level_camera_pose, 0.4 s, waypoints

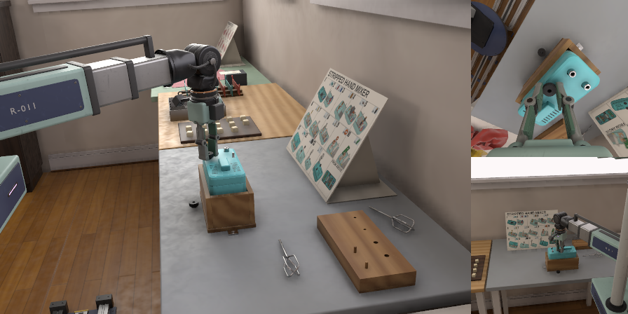R -89 407 1098, 0 100 0, 62 0 78, 23. Base. Camera 562, -2 36 93, 100 5 0
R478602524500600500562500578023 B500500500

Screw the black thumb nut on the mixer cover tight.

R478602524500600500598500482013
